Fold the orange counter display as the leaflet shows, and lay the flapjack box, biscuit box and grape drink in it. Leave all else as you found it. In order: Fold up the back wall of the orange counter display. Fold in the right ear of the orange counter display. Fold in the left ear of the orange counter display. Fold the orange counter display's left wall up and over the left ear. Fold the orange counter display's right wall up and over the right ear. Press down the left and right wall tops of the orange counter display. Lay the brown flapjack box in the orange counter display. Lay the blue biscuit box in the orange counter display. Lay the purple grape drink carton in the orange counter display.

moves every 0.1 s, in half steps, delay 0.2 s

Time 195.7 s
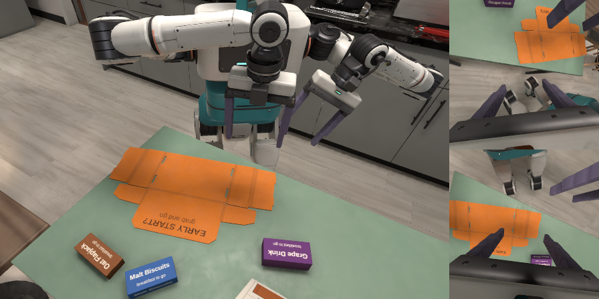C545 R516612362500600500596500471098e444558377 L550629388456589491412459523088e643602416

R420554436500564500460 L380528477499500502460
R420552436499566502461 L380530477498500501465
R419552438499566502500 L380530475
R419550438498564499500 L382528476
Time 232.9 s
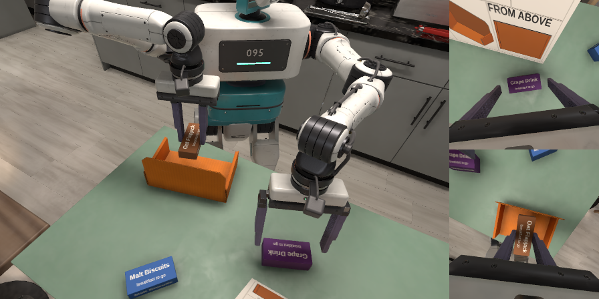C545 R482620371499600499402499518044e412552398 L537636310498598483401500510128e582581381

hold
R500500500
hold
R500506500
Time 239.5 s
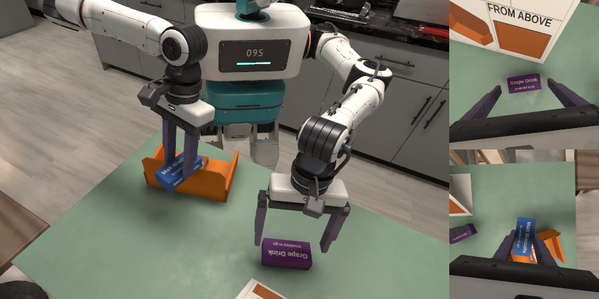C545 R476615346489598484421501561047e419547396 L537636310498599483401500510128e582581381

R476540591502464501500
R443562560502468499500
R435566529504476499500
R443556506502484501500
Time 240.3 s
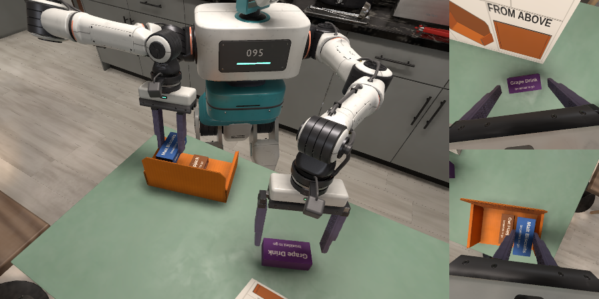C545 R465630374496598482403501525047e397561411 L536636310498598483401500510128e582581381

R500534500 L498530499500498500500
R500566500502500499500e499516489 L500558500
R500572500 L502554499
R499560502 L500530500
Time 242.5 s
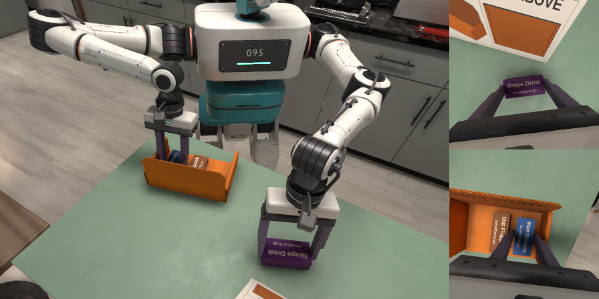C545 R465648374496599483403500525054e397566406 L537647310498598483400500509105e584586381

R500462500 L494472515500510500500
R499422504500500500540 L485446535500522500500
R495402528500500500540e490472537 L474440568500542500500
R491396551500500500540e486474548 L463450594501560498500e549478509
R486398569500500500540e485482550 L456460606502568499500e543482511
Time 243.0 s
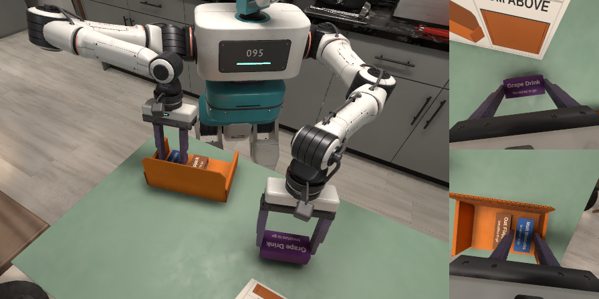C545 R465639374496598483403500525054e397564409 L535641313497598483402500517105e586584381

R484408577502500501540e486486546 L453464610502570501500e529486508
R486420571502500501534 L451468609502570501500e517492505
R489434559 L449470609502572499500e503490503
R493464535 L441470607502574499500
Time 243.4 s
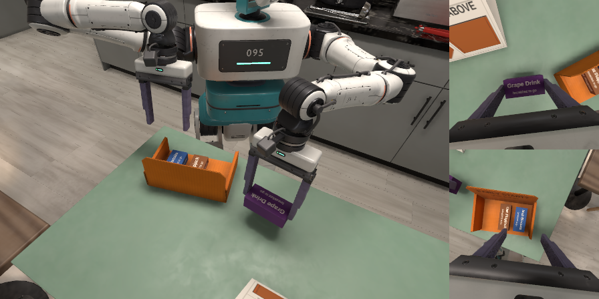C545 R462617388496598482403501525094e393560420 L526632336490598486422501562105e596580383

R497490512504500501500 L433472600502574501500
L420486587502576501500
R500500500 L410504570502578501500
L418520539502570501500
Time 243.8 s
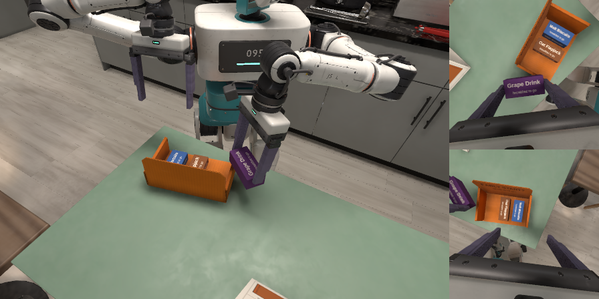C545 R461608396496598483403501525128e392559424 L513625359484599493467501594105e594578383

L437526511502556501500
L466518497499532502500
hold
hold
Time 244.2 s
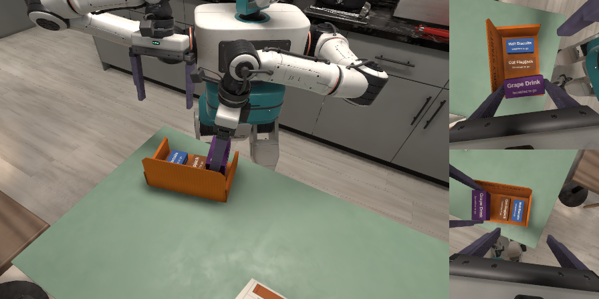C545 R461608396496599484403500525128e392559424 L496629369484599504520499598105e578581381

L502498501500500500500
L500500500
hold
L500504500
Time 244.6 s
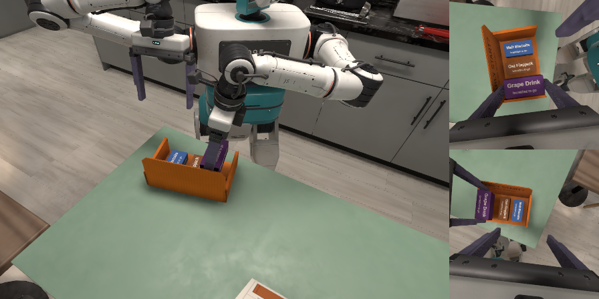C545 R461608396496599484403500525128e392559424 L495630369483599504525500597105e577582381

L500532500e504512499
L502562499e513530497
R500500500e500500494 L502566499e513534497
L501554502
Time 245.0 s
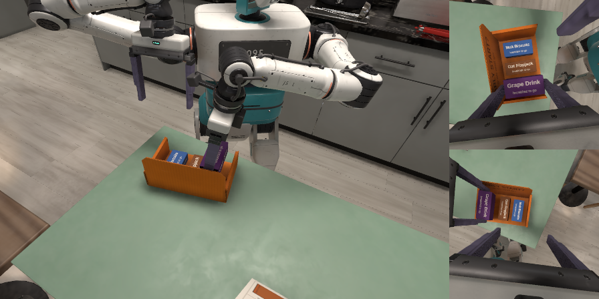C545 R461608396496599484403500525128e392559424 L494633369484599504525500597105e577583381

L501536502500500500500
L500516500499500502514
L500508500500500500506
L500502500
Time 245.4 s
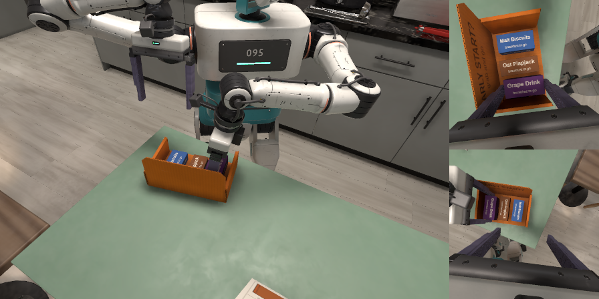C545 R461608396496599484403500525128e392559423 L495645369483599504525500597105e579590381

hold
hold
hold
L500470500
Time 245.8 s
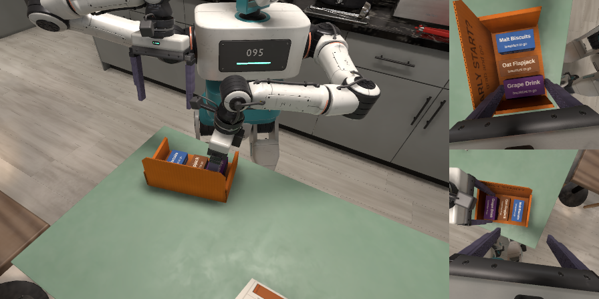C545 R461608396496599484403500525128e392559423 L495646369483599504525500597111e579590381

L501438502500500500517
L505422520
L510416540
L513418553e511452505
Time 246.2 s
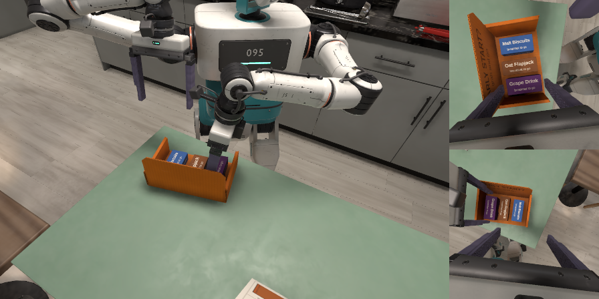C545 R461608396496599484403500525128e392559423 L495637369483598504524500597111e579587381

L515426560
L514438557
L513452547
L508472527
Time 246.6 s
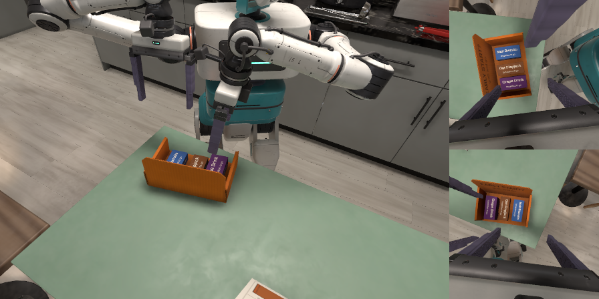C545 R461608396496599484403500525128e392559423 L498620381483598504524501597128e581577382

hold
hold
hold
hold
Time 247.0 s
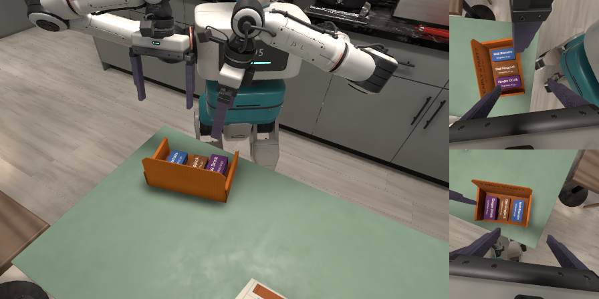C545 R461608396496599484403500525128e392559423 L499614386483599504524500597128e581573382

hold
hold
hold
hold
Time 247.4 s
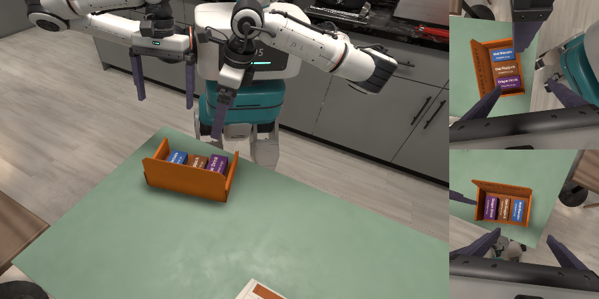C545 R461608396496599484403500525128e392559423 L499615386483599504525500597128e581574382

hold
hold
hold
hold
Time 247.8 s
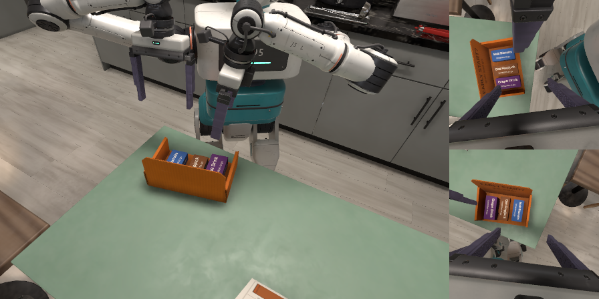C545 R461608396496599484403500525128e392559423 L499615386483599504525500597128e581574382

done
